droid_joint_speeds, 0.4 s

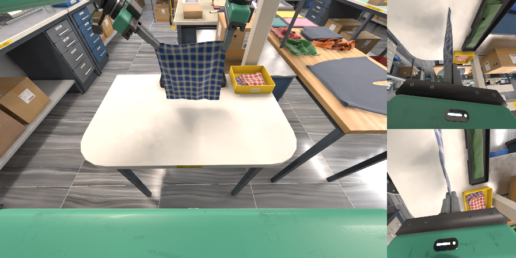R joints 140 19 -133 85 -44 68 133, 646 -109 284, 16 9 -98, 99 0 16, 2. L joints 125 41 -114 89 141 -58 121, 653 130 288, 14 -64 -76, 98 0 18, 2. Torso joints 526. Base. Head 0 52. Camera 130 1 489, 61 0 -79, 0 -100 0

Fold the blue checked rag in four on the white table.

[0.00, 0.00, 0.00, 0.00, 0.00, 0.00, 0.00, 1.00, 0.00, 0.00, 0.00, 0.00, 0.00, 0.00, 0.00, 1.00, 0.000, 0.000, 0.000, 0.000, 0.00, 0.00]
